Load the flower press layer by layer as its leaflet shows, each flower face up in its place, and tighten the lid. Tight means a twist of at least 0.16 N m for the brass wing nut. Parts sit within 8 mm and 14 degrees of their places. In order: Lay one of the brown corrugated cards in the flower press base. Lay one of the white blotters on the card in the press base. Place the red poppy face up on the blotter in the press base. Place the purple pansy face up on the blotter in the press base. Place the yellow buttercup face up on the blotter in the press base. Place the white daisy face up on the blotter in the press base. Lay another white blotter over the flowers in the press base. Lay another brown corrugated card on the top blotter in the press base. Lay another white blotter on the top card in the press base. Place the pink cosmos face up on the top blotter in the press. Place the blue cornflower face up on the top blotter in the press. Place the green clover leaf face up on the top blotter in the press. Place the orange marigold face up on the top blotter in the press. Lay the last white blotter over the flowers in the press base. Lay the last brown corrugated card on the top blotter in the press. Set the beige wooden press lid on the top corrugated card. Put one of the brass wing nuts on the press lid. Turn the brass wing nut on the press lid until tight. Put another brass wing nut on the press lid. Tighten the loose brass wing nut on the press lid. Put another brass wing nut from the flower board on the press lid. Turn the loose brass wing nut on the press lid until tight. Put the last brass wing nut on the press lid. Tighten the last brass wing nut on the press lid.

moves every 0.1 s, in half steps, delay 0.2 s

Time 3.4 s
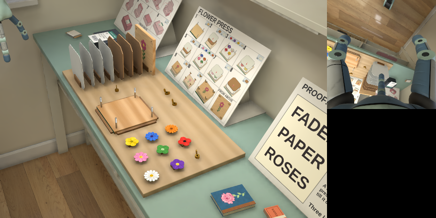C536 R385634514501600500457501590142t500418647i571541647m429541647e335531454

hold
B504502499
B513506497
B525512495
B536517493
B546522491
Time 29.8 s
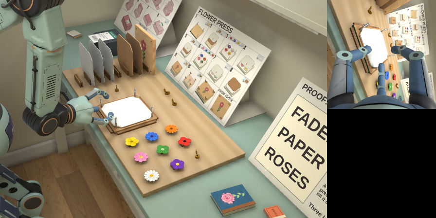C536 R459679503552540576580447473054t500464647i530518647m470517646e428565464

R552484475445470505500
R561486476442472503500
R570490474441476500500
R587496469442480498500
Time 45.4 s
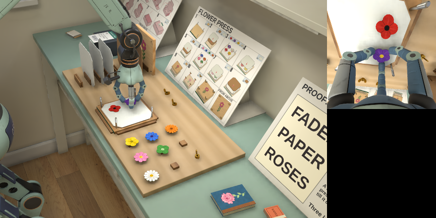C536 R478694530500600500485500599039t500474647i524514647m475515647e427563513

Rt500496500i503502500m497502500
hold
Rt500497500i500501500m500499500
Rm501499500
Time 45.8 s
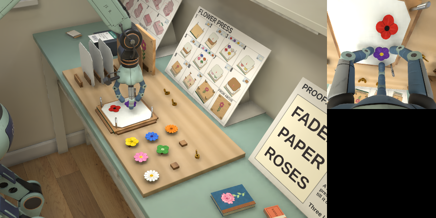C536 R478694530500600500485500599046t500470647i527515647m472517647e427563513

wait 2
R500492500t500496500i504502500m496502500
R501478498500502500500
R502458488500506500500
R502444471500512500500
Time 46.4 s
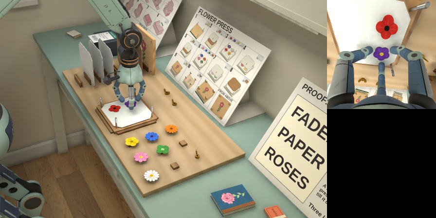C536 R478692530500600500485500599049t500467647i528516647m472516647e426562513

R504452441500526500500
R508470413500540500500
R511486395499548502500
R509496385499554502500
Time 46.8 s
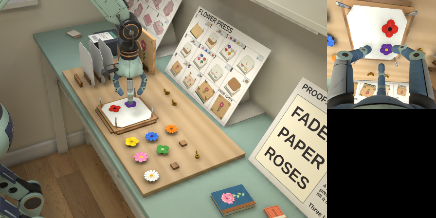C536 R479682520501600500500500600054t500465647i531518647m469518647e422555506

R510502383500554500500
R510506388500552500500
R507520402499544502500
R505532423497534501500
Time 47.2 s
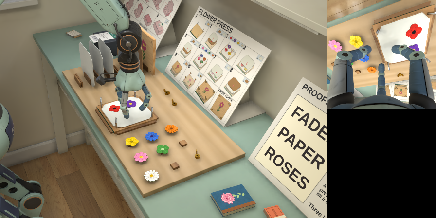C536 R481681496500600501539499592054t500465647i531518647m469518647e423555494

R504532450498522499500
R502526476498512499500
R500514491
hold
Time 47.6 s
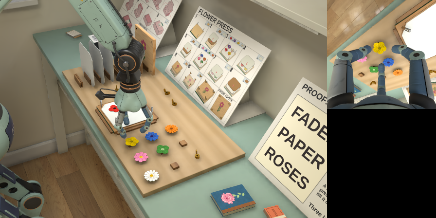C536 R482687481500600500559500581054t500465647i531518647m469518647e427559489

hold
hold
hold
hold
hold
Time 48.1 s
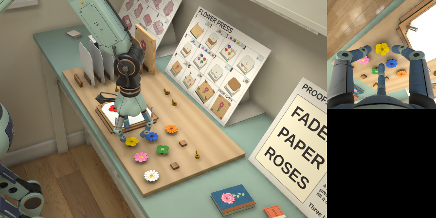C536 R482688480500600500559500580054t500465647i531518647m469518647e427559489

R502512501
R502526501
R504536502
R501538503
R501530503
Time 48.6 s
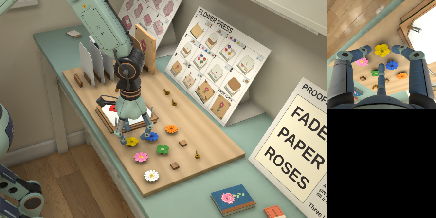C536 R482693481500600500559500580054t500465647i531518647m469518647e430562489

R500516500
R500506500
hold
Rt500507500i495497500m505497500
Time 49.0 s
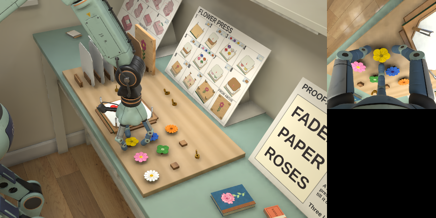C536 R482698481500600500559500580054t500465647i531518647m469518647e432565489

hold
Ri495497500
Rt500507500i495497500m505497500
Rt500507500i495497500m505497500
Rt500507500i495497500m505497500
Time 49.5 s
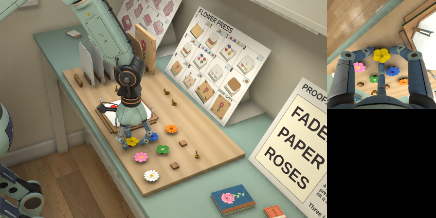C536 R482698481500600500559500580043t500472647i526515647m474515647e432565489

Rt500503499i496498499m503499499
Rt500503498i496497498m503498498
hold
hold
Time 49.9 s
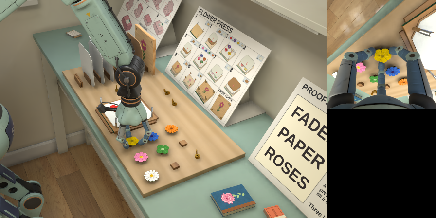C536 R482697481500600500559500580038t500475648i524514648m476514647e432565489

Rm503499499
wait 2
R500492500
R499480502503502499500
R498456508503508499500
R493438517500516500500
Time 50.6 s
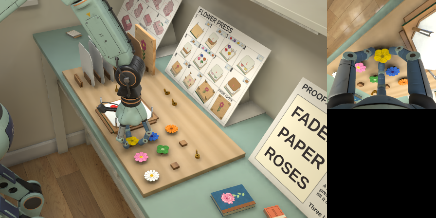C536 R482696481500600500560500580038t500475647i524514647m476514646e431563489

R488436532499526502500
R483446545499538502500
R481466558500548500500
R478486563500556500500
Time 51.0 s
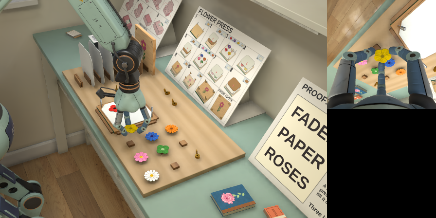C536 R481684486500600500571500570038t500475647i524514647m476514646e423555492

R476498566501558503500
R476502566501558503500
R481512558500550500500
R484524546500540500500
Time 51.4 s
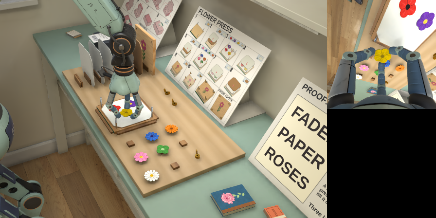C536 R476681500500600500593500536038t500475647i524514647m476514646e419552499

R489526528502526501500
R495524513502514501500
R498514504
hold
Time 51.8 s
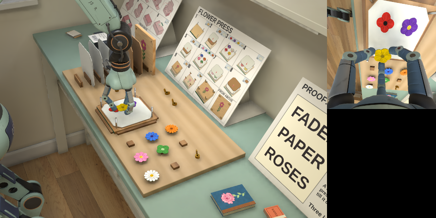C536 R473686509500600500599500510038t500475647i524514647m476514646e421554502

hold
hold
R500500500
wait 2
R498508499500498500500
R496518498500496500500
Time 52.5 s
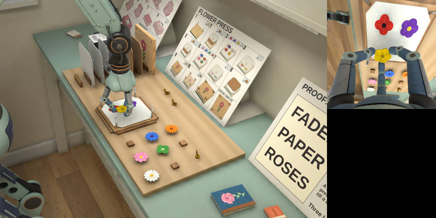C536 R473687509500600500600500509038t500475647i524514647m476514646e421554502

R496528498500494500500
R496530498
R498522499500498500500
R500512500t500502499i496499498m502499499
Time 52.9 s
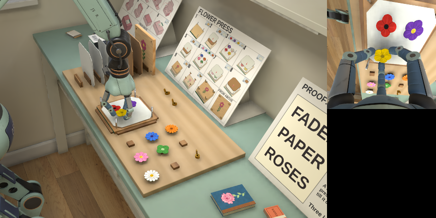C536 R472692509500600500599500512038t500475647i524514647m476514646e424557503

Rt500501500i499500500m501500500
Rt500499500i501500500m499501500
R500500500t500497500i503501500m497502500
Rt500496500i503501500m497502500
